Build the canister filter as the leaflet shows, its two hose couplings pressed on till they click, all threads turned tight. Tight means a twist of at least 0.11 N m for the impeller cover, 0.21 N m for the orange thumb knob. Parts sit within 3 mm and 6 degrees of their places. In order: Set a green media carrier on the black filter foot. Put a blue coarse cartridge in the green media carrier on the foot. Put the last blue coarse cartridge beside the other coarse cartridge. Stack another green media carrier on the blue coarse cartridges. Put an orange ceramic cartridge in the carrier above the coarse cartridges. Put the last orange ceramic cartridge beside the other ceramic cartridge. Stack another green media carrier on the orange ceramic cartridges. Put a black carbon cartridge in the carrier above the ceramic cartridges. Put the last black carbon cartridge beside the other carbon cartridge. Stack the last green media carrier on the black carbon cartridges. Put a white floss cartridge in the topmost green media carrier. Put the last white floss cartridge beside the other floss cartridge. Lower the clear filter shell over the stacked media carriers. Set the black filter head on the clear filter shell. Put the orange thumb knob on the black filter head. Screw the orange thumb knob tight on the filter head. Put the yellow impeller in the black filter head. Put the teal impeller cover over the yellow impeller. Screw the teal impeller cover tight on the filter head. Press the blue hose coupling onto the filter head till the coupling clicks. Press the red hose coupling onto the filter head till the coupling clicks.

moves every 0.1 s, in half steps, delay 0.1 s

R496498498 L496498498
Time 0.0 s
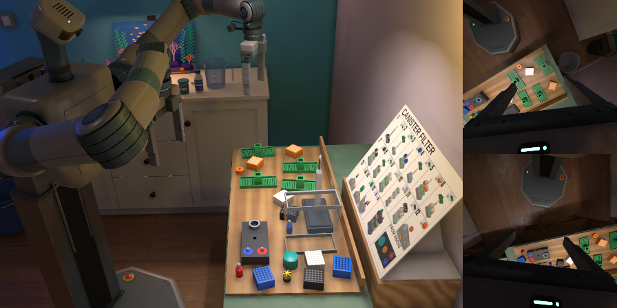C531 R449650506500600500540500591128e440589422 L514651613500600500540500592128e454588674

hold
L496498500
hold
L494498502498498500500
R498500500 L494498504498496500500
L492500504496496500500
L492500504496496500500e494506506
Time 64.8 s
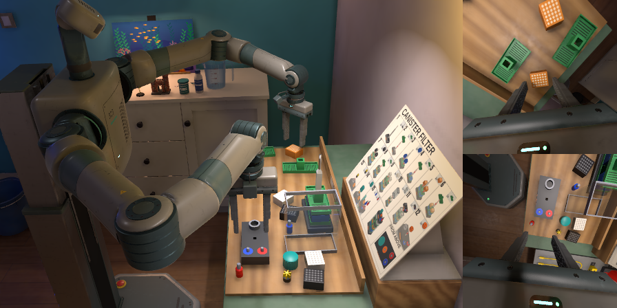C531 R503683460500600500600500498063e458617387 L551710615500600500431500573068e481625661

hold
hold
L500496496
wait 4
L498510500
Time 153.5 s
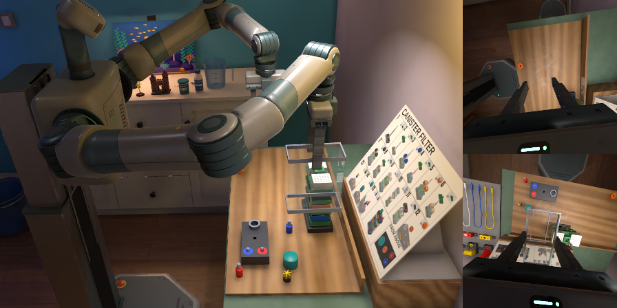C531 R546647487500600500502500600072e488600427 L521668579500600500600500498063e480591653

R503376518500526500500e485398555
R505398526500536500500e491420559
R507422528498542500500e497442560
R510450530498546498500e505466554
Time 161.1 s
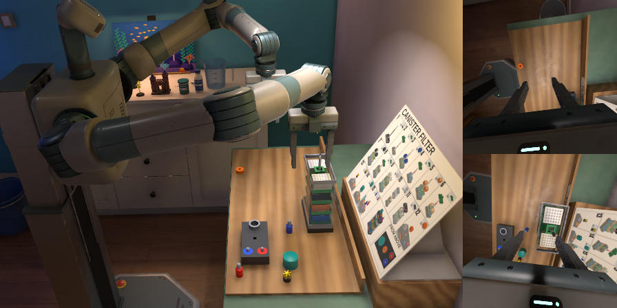C531 R548672513501600500600499498085e493593445 L521668579500600500600500498063e480591653

R386506432
R386512432
R388524434e456500414
R395540437498502502500e460510424
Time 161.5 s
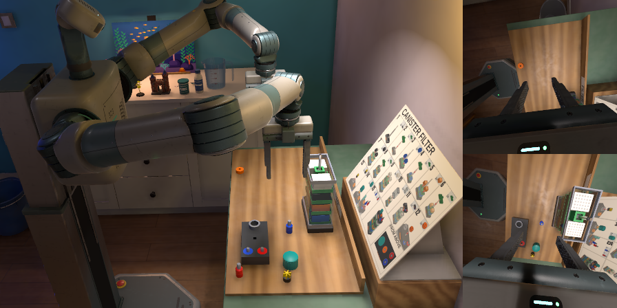C531 R528673500501600500600499497089e485591427 L521668579500600500600500498063e480591653

R405564445e469524436
R419586452500502502503e479540447
R438604465500500502500
R457612474
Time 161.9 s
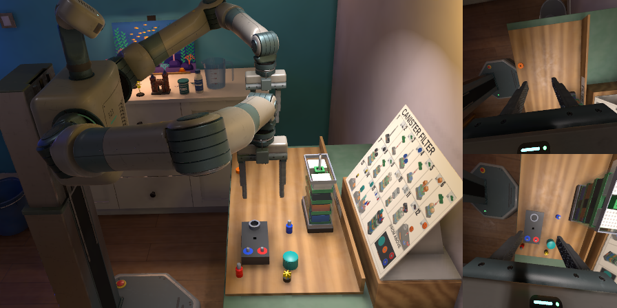C531 R511683490501600500600499496092e478593415 L521668579500600500600500498063e480591653

R473608485
R486596493
R494574498
R496552500e512532507
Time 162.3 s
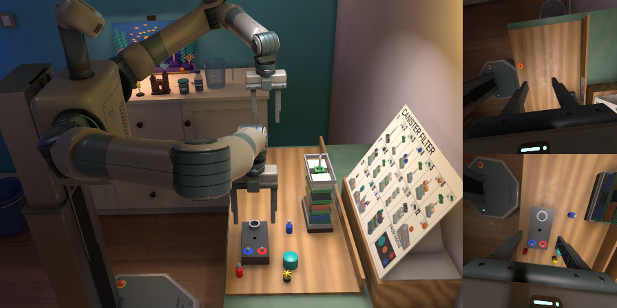C531 R506702487500600500600500496092e480604412 L521668579500600500600500498063e480591653

R498526500e509514510
R498510500
hold
hold
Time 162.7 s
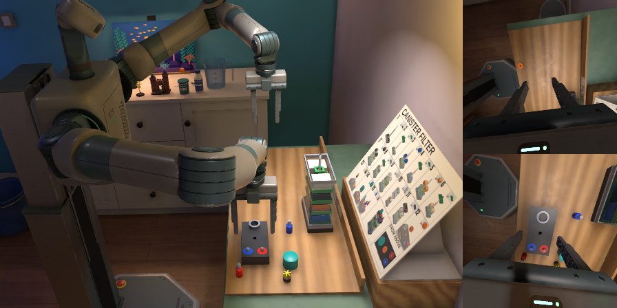C531 R505709487500600500600500496092e481608413 L521668579500600500600500498063e480591653

hold
hold
R498498502
R498496504
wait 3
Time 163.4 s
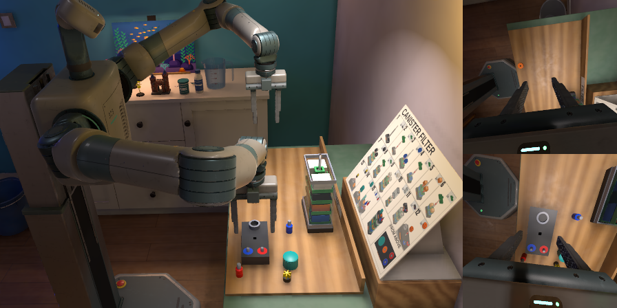C531 R505708488500600500600500496092e481608413 L521668579500600500600500498063e480591653

R498512500
R500528502
R498548502
R498560500
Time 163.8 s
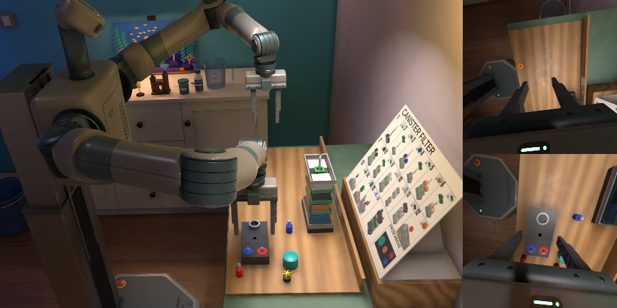C531 R506711488500600500600500496092e482609413 L521668579500600500600500498063e480591653

R498558500
R498546498
R498526500
hold
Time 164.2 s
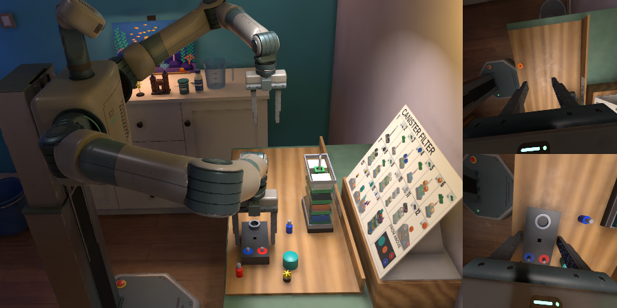C531 R506721488500600500600500496092e484615415 L521668579500600500600500498063e480591653

hold
R498498500500500500483
hold
hold
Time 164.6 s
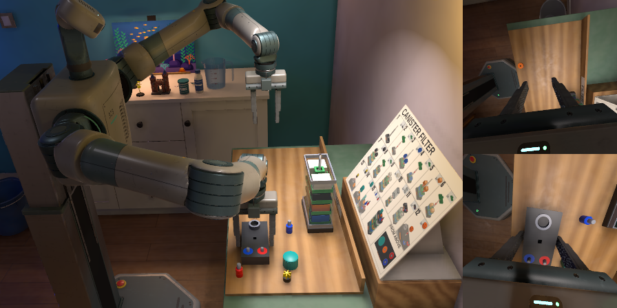C531 R505722488500600500600500496079e484617415 L521668579500600500600500498063e480591653

hold
hold
R498498500500500500494
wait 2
R498484500500502500505
R498468502500504500500e498478500
R499452510500510500500e500468506
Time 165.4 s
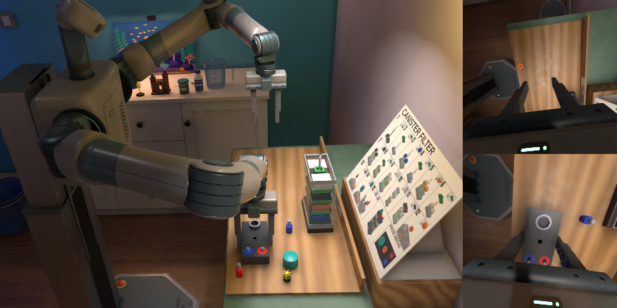C531 R505721488500600500600500495079e484616415 L521668579500600500600500498063e480591653

R499448520500520500500
R500448532500532500500
R500450540500540500500
R498454546500544500500
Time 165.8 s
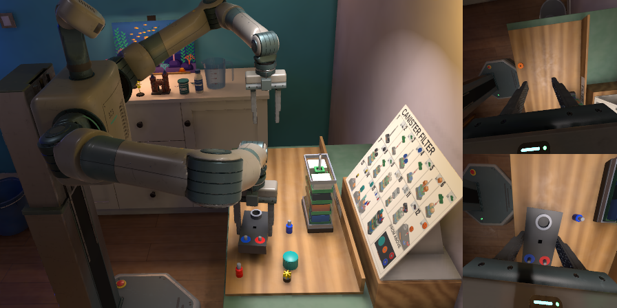C531 R506713492500600500598500482079e484611416 L521668579500600500600500498063e480591653

R498456546500546498500
R498458548500546498500
R498458546500546500500e516474539
R498458546500546500500e516474543
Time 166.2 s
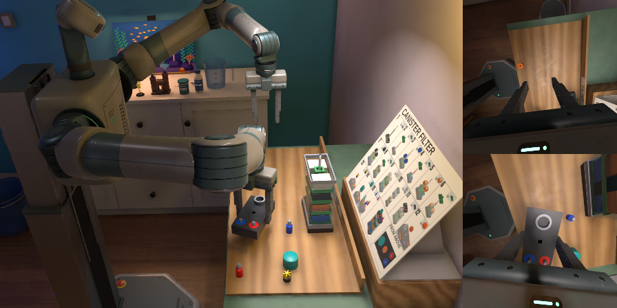C531 R506706500500600500590500455079e487607422 L521668579500600500600500498063e480591653

R500458546500546500500e514470541
R498456548500546500500
R498458548500548500500
R498458548500548500500
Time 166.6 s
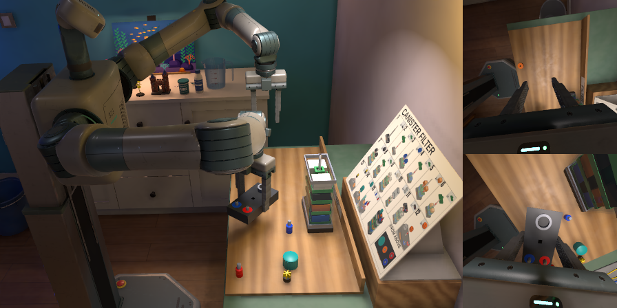C531 R506699508500600500573500432079e489602429 L521668579500600500600500498063e480591653

R500458546500546498500
R498458546500546498500
R498458546500546498500
R498458546500546500500
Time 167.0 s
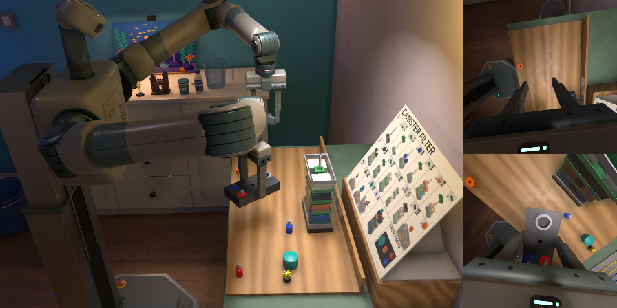C531 R506692516500600500551500414079e491597437 L521668579500600500600500498063e480591653

R498458546502546500500
R498458546502546500500
R500456546500548500500e502468546
R498458544500548500500e500466548
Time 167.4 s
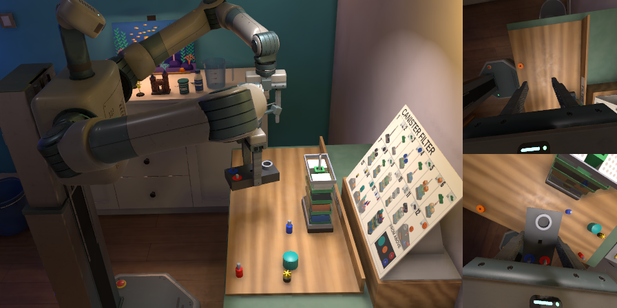C531 R506685525500600500524500403079e492592444 L521668579500600500600500498063e480591653

R500458544500548500500
R502458540500546498500
R506460534500546498500
R509460528500546500500
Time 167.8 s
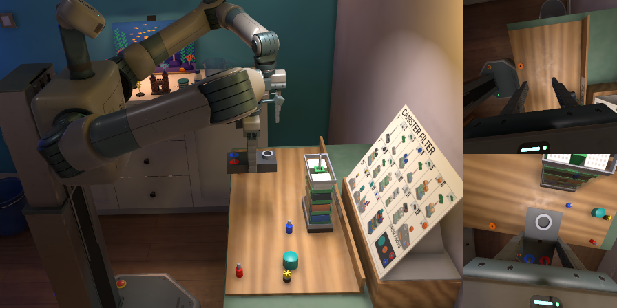C531 R507680532500600500499500400079e492586452 L521668579500600500600500498063e480591653

R513462521500546500500
R519464515500546500500
R522464507500548498500
R526466501502548500500
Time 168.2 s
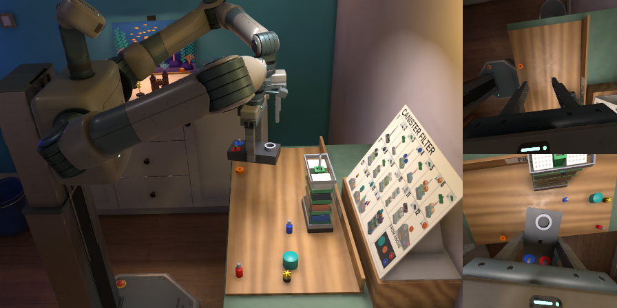C531 R510673536500600500468499405079e491582457 L521668579500600500600500498063e480591653

R530466494502546498500
R533468488500546500500
R537470482500546500500
R541470478500548500500
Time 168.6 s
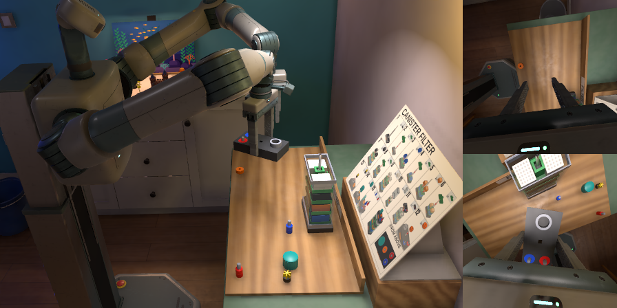C531 R516668536500600500442500419079e489578457 L521668579500600500600500498063e480591653

R545470474500548498500
R547470472500548498500
R546472470500546498500
R546472470500546500500
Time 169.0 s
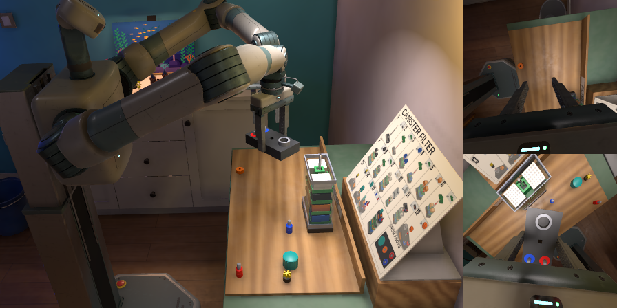C531 R524663532500600500421500439079e488576456 L521668579500600500600500498063e480591653

R545472472500546500500
R547472472500548500500
R544472470500548498500
R544470470500546498500
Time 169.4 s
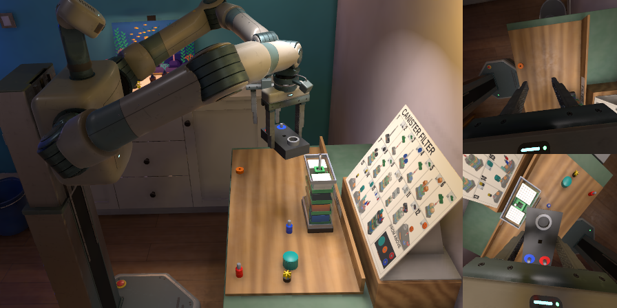C531 R532659527500600500407500464079e487575456 L521668579500600500600500498063e480591653

R545472472500546498500
R541478474500542500500e501498514
R535486476500536500500
R527496483500528500500
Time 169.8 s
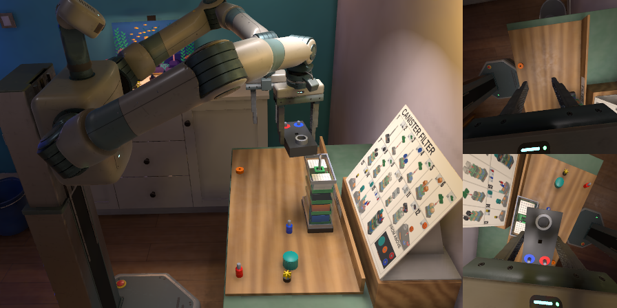C531 R540656522500600500400500490079e487574456 L521668579500600500600500498063e480591653

R517506487500520498500
R508512492
R502514496
R498508498500502500500
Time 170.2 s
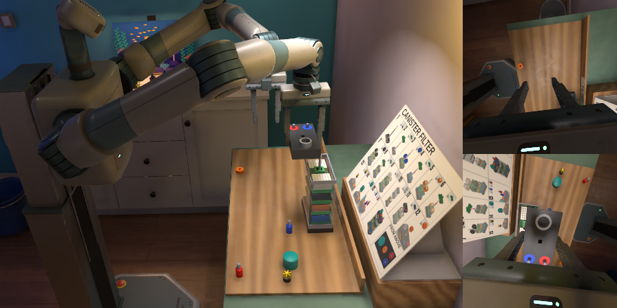C531 R544657520501600500400500501079e487574457 L521668579500600500600500498063e480591653

R498502498
hold
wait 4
R496494496
hold
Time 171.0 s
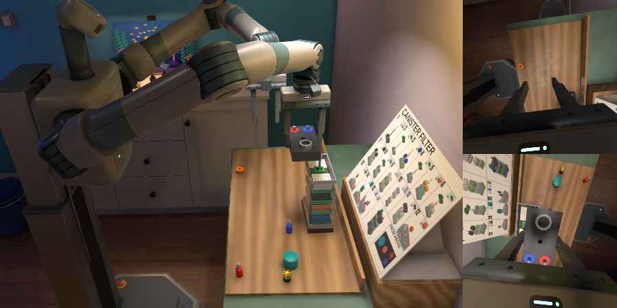C531 R544659520500600500400500502079e487575457 L521668579500600500600500498063e480591653

hold
hold
R508498496
R520498493
R538500490500498500500
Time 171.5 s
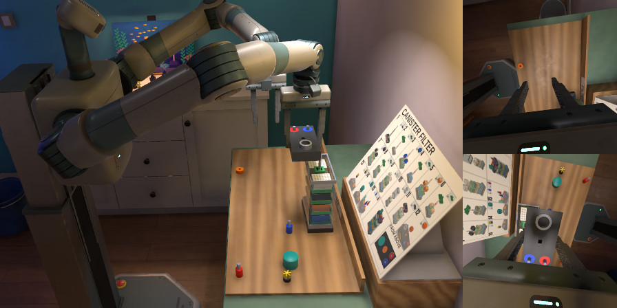C531 R544658520500600500400500502079e487575457 L521668579500600500600500498063e480591653

R549502487
R551504487
R545508488
R528510493
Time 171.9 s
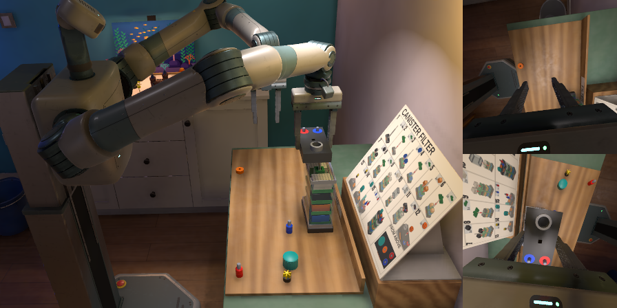C531 R552660518500600500400500501079e490579460 L521668579500600500600500498063e480591653

R512514495
R502516498
R498520498
R498526496
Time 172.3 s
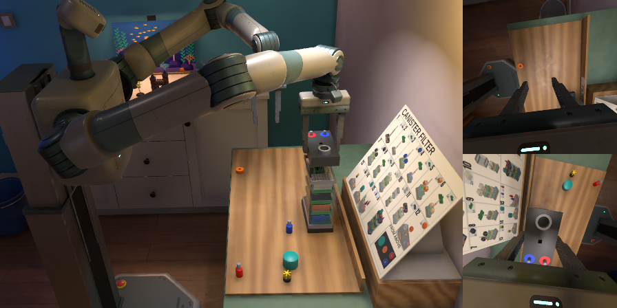C531 R556662517500600500400500501079e492583461 L521668579500600500600500498063e480591653

R498532496
R498534496
R496534496
R496528496
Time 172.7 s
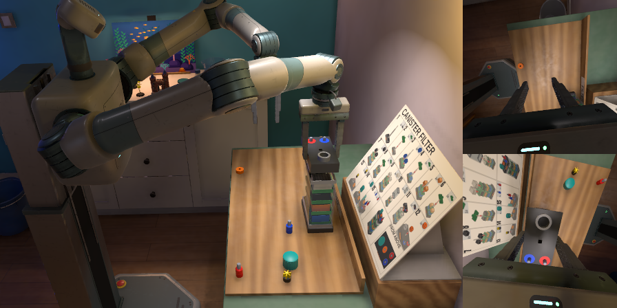C531 R556668517500600500400500501079e493585461 L521668579500600500600500498063e480591653

R496520496
R496516496
R498512496
R498508496
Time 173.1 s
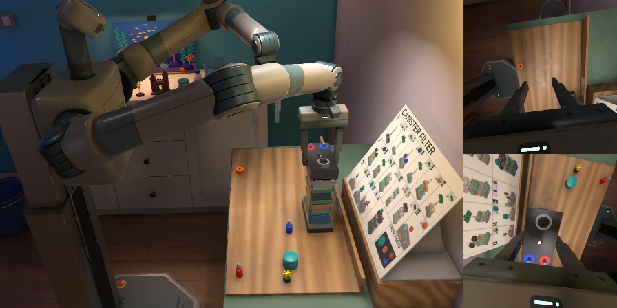C531 R556673517500600500400500501079e494588461 L521668579500600500600500498063e480591653

hold
hold
R496500496500500500510
R496500496500500500509
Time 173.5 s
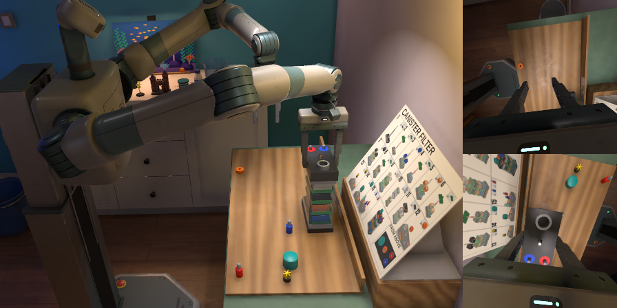C531 R556675517500600500400500501079e494588461 L521668579500600500600500498063e480591653

hold
R498498500
R498494500
R498482500 L492506500500496500500
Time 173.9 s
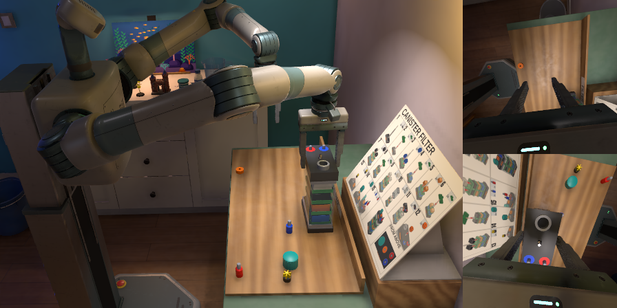C531 R556675517500600500400500501088e494588460 L521668579500600500600500498063e480591653

R496466498 L486516503500490500497
R494450496502498500500 L476532505500480500500
R488444491500496500500 L466544508500472500497
R468450472500490500500 L456558510500466500500
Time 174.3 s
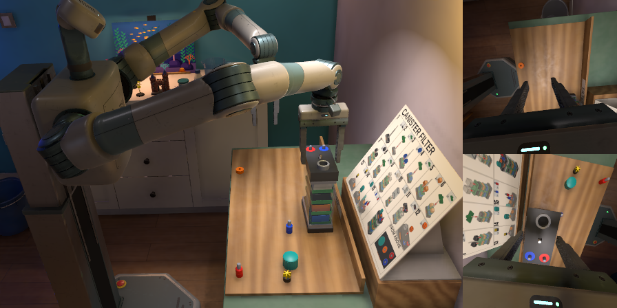C531 R556670517500600500400500501088e493586460 L520671580500600500600500504060e480593654

R445460453500482500500 L451566513500460500497e493526522
R420472428500472500500 L449572515500456500500e493526522
R403478415500466502500 L447572513500454500497
R395484405500462502500 L447574513500456500500
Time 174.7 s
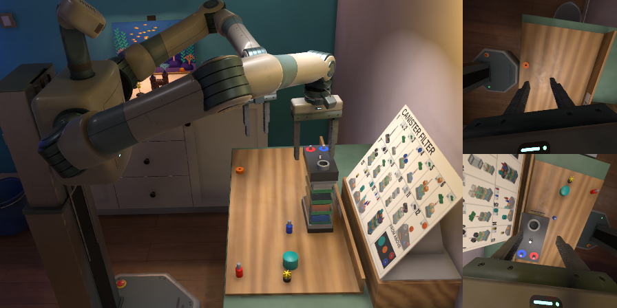C531 R548663511501600500400501491088e488579450 L512682582500600500596500527054e478597658

R391488405500462502500 L447574515500456500497
R391490403500462502500e436484385 L449574517500456500500
R391494405500462502500 L451572515500458500497
R391504405500460502500 L457566512500464500500
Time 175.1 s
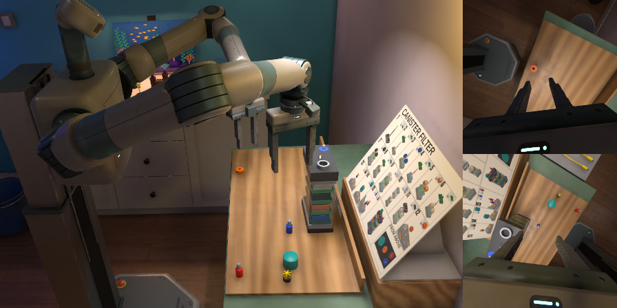C531 R530661494501600500405501469088e478575429 L503696585500600500586500552048e477603662

R393520407500462502500 L464558508500472500500
R401544411498464502500 L476550505500482500500e504528502
R412568420498468502500 L488540501500490500500e508520496
R433586441498476502500 L496526500
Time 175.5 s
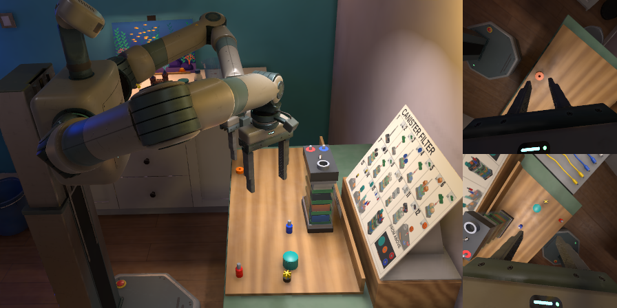C531 R512664478501600501414501448088e465576409 L497707587500600500575500567045e477609663

R454590460500484502500 L498512500500498500497
R475578481
R486558491e512526497 L498498502
R494532498
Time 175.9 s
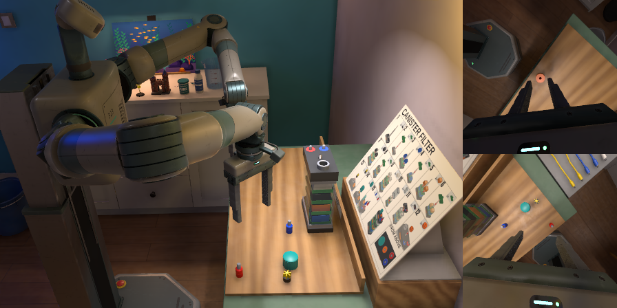C531 R503679470500600500421500439088e462585400 L497710586500600500573500568042e478611663

hold
L498498500
hold
hold
hold
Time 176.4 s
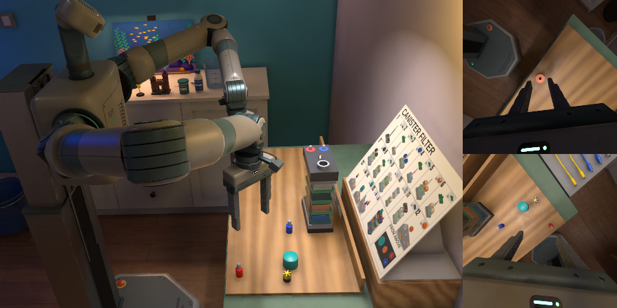C531 R503683470500600500421500438088e463586400 L497710587500600500573500568042e478611663

hold
R498498502
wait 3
L498512500
L498528500
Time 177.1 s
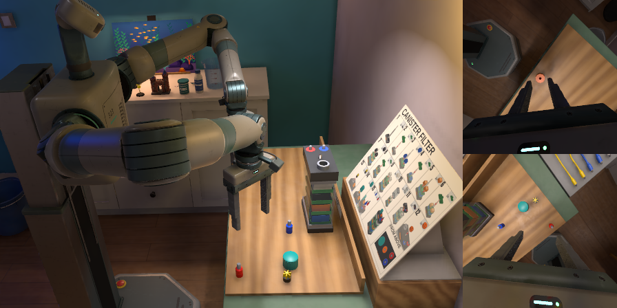C531 R503683470500600500421500438088e463586400 L497710587500600500573500568042e478611663

L498548502
L498560502
L498558502
L498546502
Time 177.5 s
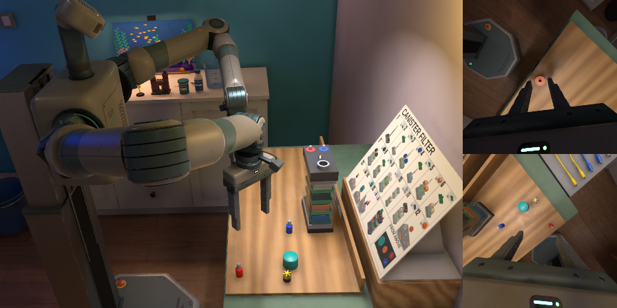C531 R503683470500600500421500438088e463586400 L497717587500600500573500568042e479615662

R498498500 L498526500
hold
hold
L498498500500502500484
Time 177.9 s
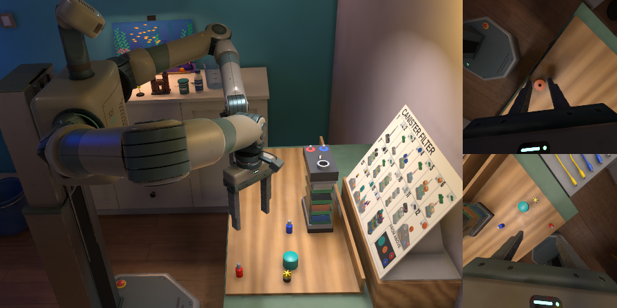C531 R503683470500600500421500438088e463586400 L497723587500600500573500568042e480619662

hold
hold
hold
hold
L498498500500500500496
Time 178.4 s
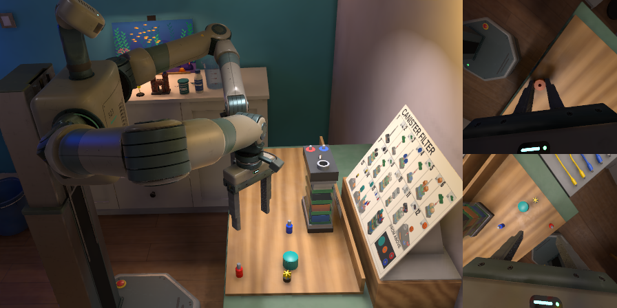C531 R503683470500600500421500438088e463586400 L497723587500600500574500568029e480619662

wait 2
L498486498
L500470496500498498500e502480494
L507450480500490498500e509470484
L514438461500482500500e520462469
L525428435500470500500e535460448
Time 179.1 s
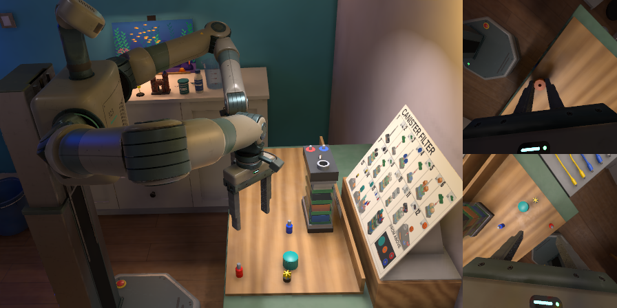C531 R503683470500600500421500438088e463586400 L497719586500600500573500569029e480617661

L534424418500462500500e544456430
L537424406500458500500e548458419
L541424400500456500500e547456409
L539422400500454500500e542454412
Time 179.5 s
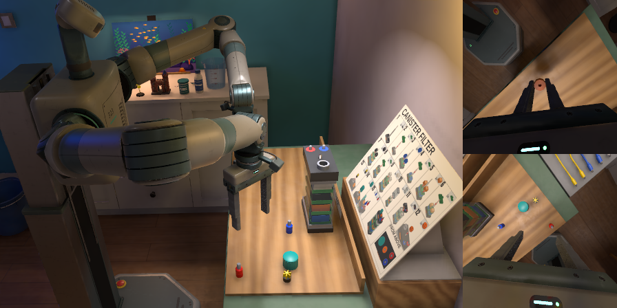C531 R503683470500600500421500438088e463586400 L502708575500600500560500580029e487609651

L539422400500454500500e537456408
L539422402498454500500e531458410
L541424402498456500500e527460408
L543424404498456500500e523460409
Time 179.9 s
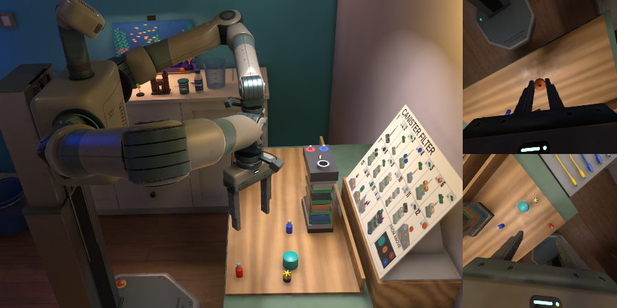C531 R503683470500600500421500438088e463586400 L510694556500600501532500595029e493601635

L545426408500456498500
L549424411500454498500
L554426417500454498500
L560426423498454498500
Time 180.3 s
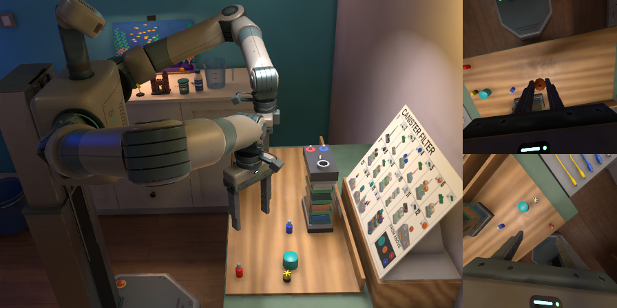C531 R503683470500600500421500438088e463586400 L518681539500600501505500600029e497593619

L567426430498456498500
L575428438500456498500e502476416
L581428448500456500500e500480414
L592430459500454498500e500486414
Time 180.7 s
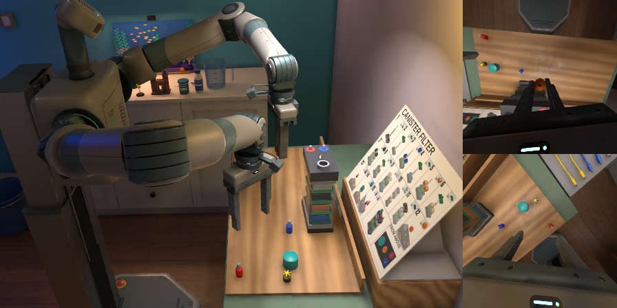C531 R503683470500600500421500438088e463586400 L530668526499600500478500598029e498588604

L597434469500456498500e500498414
L593444477500460498500e500506416
L581456484500466498500
L562478489500474498500
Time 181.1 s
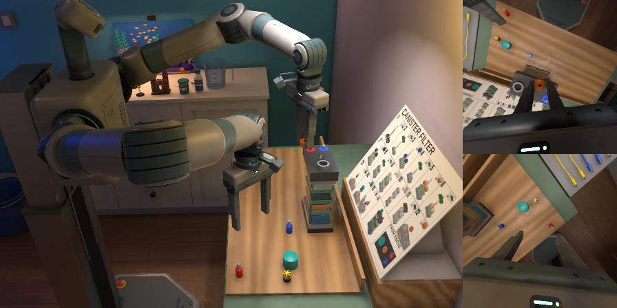C531 R503683470500600500421500438088e463586400 L547657519499600500453499588029e498587589

L542496494500482498500
L522508499
L508510502500496498500
L500508502
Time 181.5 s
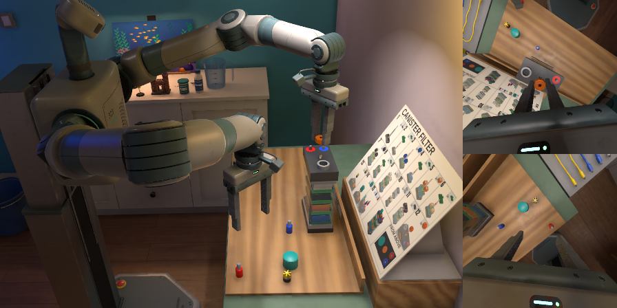C531 R503683470500600500421500438088e463586400 L556655517499600500442499581029e498589581

hold
hold
R498498502
hold
hold
